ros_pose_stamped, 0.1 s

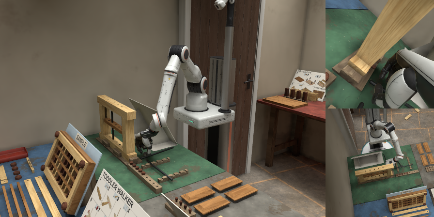R 535 85 789, -2 -2 -100, 11 -99 2, 6, tips 25 47 155, 25 87 157, 9 62 105, -14 57 93, -30 55 85. Base. Camera 1351 1583 1595, -52 -81 -29, -84 54 0
pose: {position: {x: 0.5354, y: 0.0853, z: 0.7893}, orientation: {x: 0.998, y: 0.057, z: -0.009, w: 0.010}}
gripper: {position: 0.0057}
thumb: {thumb_x: 0.0245, thumb_y: 0.0471, thumb_z: 0.1547}
index: {index_x: 0.0250, index_y: 0.0865, index_z: 0.1567}
middle: {middle_x: 0.0090, middle_y: 0.0615, middle_z: 0.1053}
ring: {ring_x: -0.0138, ring_y: 0.0574, ring_z: 0.0934}
little: {little_x: -0.0300, little_y: 0.0550, little_z: 0.0850}
base: {forward: 0.0000, left: 0.0000, turn_left: 0.000}

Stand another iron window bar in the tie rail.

pose: {position: {x: 0.5392, y: 0.0862, z: 0.7821}, orientation: {x: 0.998, y: 0.058, z: -0.001, w: 0.005}}
gripper: {position: 0.0056}
thumb: {thumb_x: 0.0250, thumb_y: 0.0474, thumb_z: 0.1547}
index: {index_x: 0.0248, index_y: 0.0855, index_z: 0.1570}
middle: {middle_x: 0.0090, middle_y: 0.0621, middle_z: 0.1051}
ring: {ring_x: -0.0139, ring_y: 0.0575, ring_z: 0.0933}
little: {little_x: -0.0300, little_y: 0.0555, little_z: 0.0845}
base: {forward: 0.0001, left: 0.0000, turn_left: 0.000}
